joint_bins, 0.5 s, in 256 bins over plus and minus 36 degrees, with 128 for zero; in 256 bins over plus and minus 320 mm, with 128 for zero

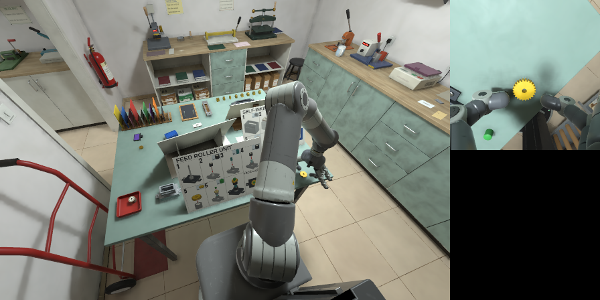R joints 28 57 -40 98 34 51 44, 363 -479 29, -3 -1 -100, -84 -53 3, 47, tips 0 -36 158, 30 123 159, 0 34 160, -30 122 160. Torso joints 860. Base. Head -20 50. Camera 12 130 865, 61 -22 -77, -34 -94 0

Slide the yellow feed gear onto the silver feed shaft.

131 134 132 126 134 122 127 72 128 128 128 128 128 128 128 127 128 128 128 128 128 128 128 128 128 128
